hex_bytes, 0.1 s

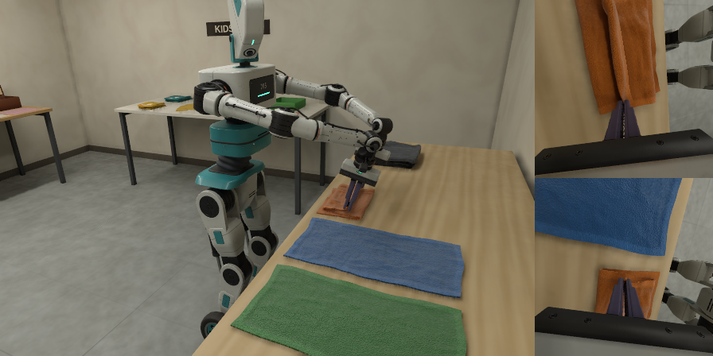R 275 598 1229, -23 97 11, -88 -25 41, 5. L 371 597 1437, -23 97 11, -88 -25 41, 4. Base. Camera 1436, -1 36 93, 100 3 0

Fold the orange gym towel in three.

800800800800800800FFF800800800800800800FFF800800800
